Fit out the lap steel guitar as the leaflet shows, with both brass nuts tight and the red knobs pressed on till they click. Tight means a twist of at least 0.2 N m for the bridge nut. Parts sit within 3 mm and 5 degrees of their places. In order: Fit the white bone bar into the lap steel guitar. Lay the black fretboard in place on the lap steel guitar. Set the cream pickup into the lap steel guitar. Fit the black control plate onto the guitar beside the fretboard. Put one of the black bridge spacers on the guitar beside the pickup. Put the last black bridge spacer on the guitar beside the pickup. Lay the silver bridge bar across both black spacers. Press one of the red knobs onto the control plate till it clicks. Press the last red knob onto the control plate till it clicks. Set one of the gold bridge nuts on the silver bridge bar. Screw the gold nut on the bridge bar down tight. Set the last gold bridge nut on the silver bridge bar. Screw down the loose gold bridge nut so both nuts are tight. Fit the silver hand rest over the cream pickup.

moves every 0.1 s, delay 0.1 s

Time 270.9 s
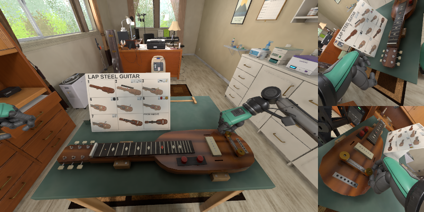C539 R574603324499600500400499495000t515543605i519552609m507545563r490543557l478542551e614568248 L386573301500600499431499427013t517473606i517433608m506457574r490460566l479461559e372536203 E500530

hold
R503496493
R504496491
R505496490
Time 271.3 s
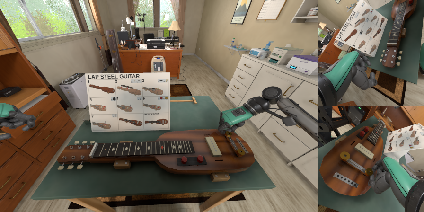C539 R574603323499600500400499495000t515543605i519553610m507545563r490543556l478542551e614568247 L386573301500600499431499427013t517473606i517433608m506457574r490460566l479461559e372536203 E500530

R507495489t503503498i502492495
R508495488t503504497i502489493
R509496488t503503498
hold
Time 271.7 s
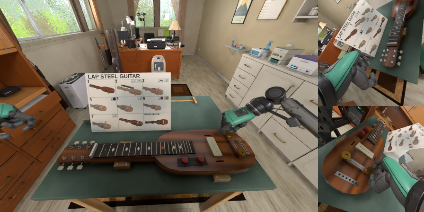C539 R576602323499600501400499496000t516545604i520556612m507545563r490543556l478542551e616567246 L386573301500600499431499427013t517473606i517433608m506457574r490460566l479461559e372536202 E500530

hold
hold
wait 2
R508497486
R511497486
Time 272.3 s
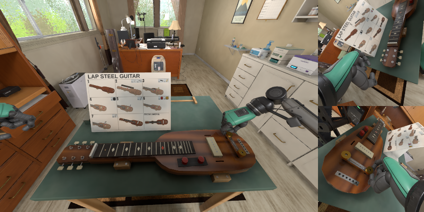C539 R577602323499600501400499497000t517545604i520558613m507545563r490543556l478542551e616567245 L386573301500600499431499427013t517473606i517433608m506457574r490460566l479461559e372536202 E500530

R513497486
R513497487
R512497487
Ri501485490
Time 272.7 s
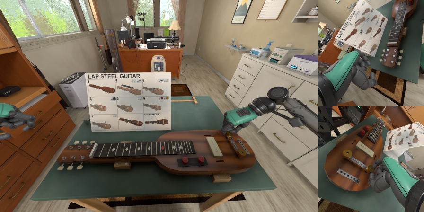C539 R578603323500600501400500498000t518547603i520560613m507545563r490543556l478542551e616567245 L386573301500600499431499427013t517473606i517433608m506457574r490460566l479461559e372536202 E500530

Ri501482489
Ri501482489
hold
hold
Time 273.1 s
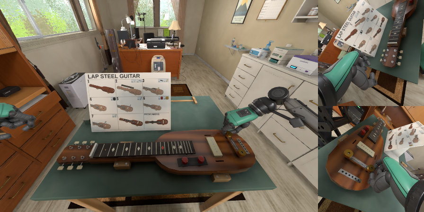C539 R579603323500600501400500497000t518547603i517561613m507545563r490543556l478542551e616567245 L386573301500600499431499427013t517473606i517433608m506457574r490460566l479461559e372536202 E500530

Ri503483490
hold
hold
R508494489
R510493489
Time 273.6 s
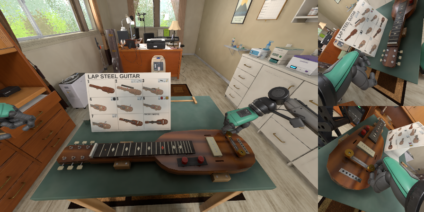C539 R579603323500600500400500497000t518547603i517562613m507545563r490543556l478542551e616567245 L386573301500600499431499427013t517473606i517433608m506457574r490460566l479461559e372536202 E500530

R511493489
R511493489
R510493490
R510493490
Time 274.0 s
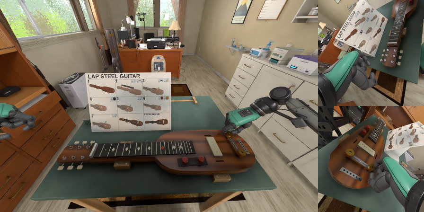C539 R580603323501600500400501497000t518547603i516566614m507545563r490543556l478542551e617566245 L386573301500600499431499427013t517473606i517433608m506457574r490460566l479461559e372536202 E500530

R509493490
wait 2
R507494493
R505495496
R504495499
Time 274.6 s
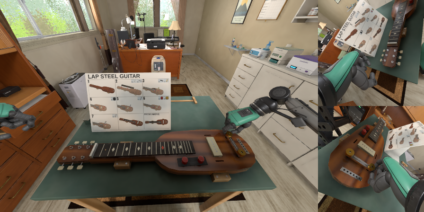C539 R580603323501600500400501497000t518547603i517564614m507545563r490543556l478542551e616567246 L386573301500600499431499427013t517473606i517433608m506457574r490460566l479461559e372536203 E500530

R504495503
R503495506
R500497507t500499500i502490494m500501498r500501499l500500499
R498498508t500499501i501494496m500500501r500500501l500500501
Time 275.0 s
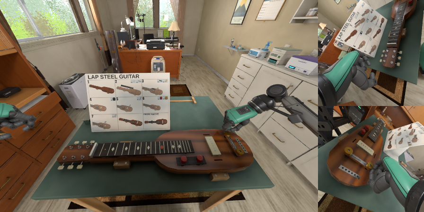C539 R579602328499600500400499495000t518543604i519554610m507546562r490543556l478542550e613568251 L386572301500600500431500427013t517473606i517433608m506457574r490460566l479461559e371536204 E500530

R496498507m500499503r500499502l501499502
R497499504m500499504r500498503l501499503
Rm500499503r500499503l501499503
Rm500500502
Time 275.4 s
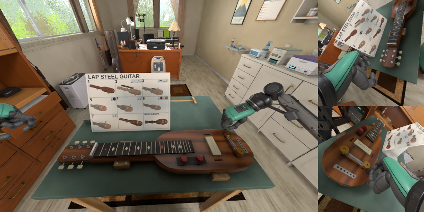C539 R579601329499600500400499495000t518542605i519553610m507544566r490542559l479541553e612568253 L386573301500600500431499427013t517473606i517433608m506457574r490460566l479461559e372536204 E500530

Rm500500502
R500498500
R500493500
R500487499
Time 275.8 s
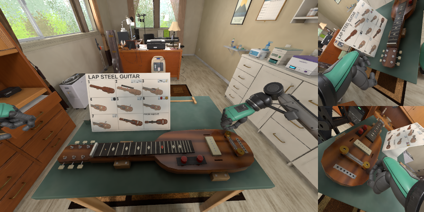C539 R579600329499600500400499495000t518542605i519553610m507544568r490542560l479541554e612568253 L386573301500600500431499427013t517473606i517433608m506457574r490460566l479461559e372536204 E500530

R500482497
R499479493
R497481483
R496487473
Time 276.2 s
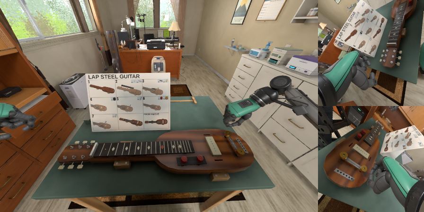C539 R578593325499600501400499495000t518542605i519553610m507544568r490542560l479541554e614565251 L386573301500600500431499427013t517473606i517433608m506457574r490460566l479461559e372536204 E500530

R496495464
R495500461e521479461
R495502468
R496502477
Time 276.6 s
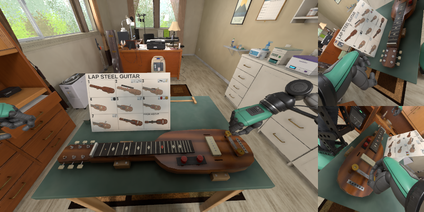C539 R576592311500600501400500495000t518542605i519553610m507544568r490542560l479541554e622558237 L386572301500600500431500427013t517473606i517433608m506457574r490460566l479461559e372536204 E500530

R497502483e509475483
R498502484e509470482
R497501483e506476484
R494504480500499501500e501502484
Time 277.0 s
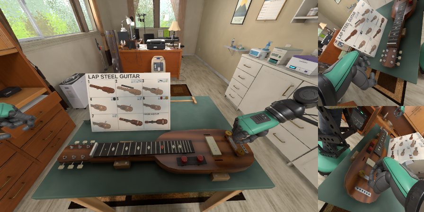C539 R575592302499600501400499495000t518542605i519553610m507544568r490542560l479541554e626547229 L386572301500600500431500427013t517473606i517433608m506457574r490460566l479461559e372536204 E500530

R494509474e495531478
R497515474
R500518483
R500518492
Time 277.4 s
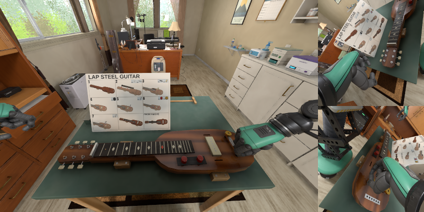C539 R574599294498600501400498495000t518542605i519553610m507544568r490542560l479541554e623560220 L386572301500600500431500427013t517473606i517433608m506457574r490460566l479461559e372536204 E500530

R500514497
R500508499
R500503500
hold
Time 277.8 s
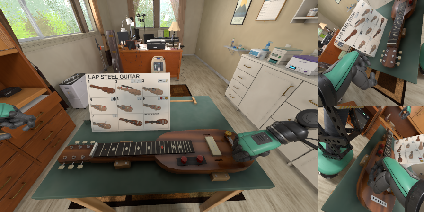C539 R574602293499600501400499495000t518542605i519553610m507544568r490542560l479541554e622562219 L386573301500600500431500427013t517473606i517433608m506457574r490460566l479461559e372536204 E500530

hold
R505500501
R512500503
R524499508
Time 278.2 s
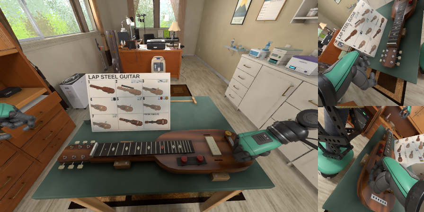C539 R577602294498600501400498495000t518542605i519553610m507544568r490542560l479541554e622562219 L386573301500600500431500427013t517473606i517433608m506457574r490460566l479461559e372536204 E500530

R529499512
R501499513
R467499512500500499500e507475520
R447500505t500502499e506477518
